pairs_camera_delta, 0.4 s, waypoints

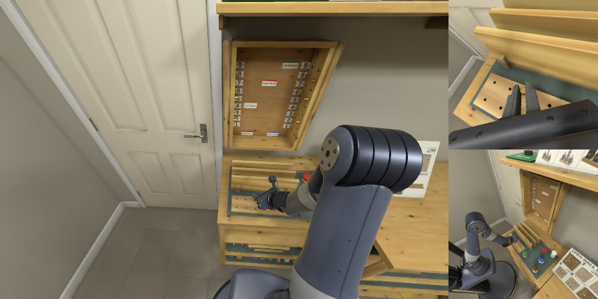R 155 222 728, -38 14 91, 85 -34 40, 11. Base. Camera 1563, 0 -76 -65

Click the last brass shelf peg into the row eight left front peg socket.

position x=-11 y=-121 z=-61 rotation rx=-6.1 ry=-9.8 rz=+22.7 grip=-10 | base forward=+0 left=+0 turn_left=+0.0
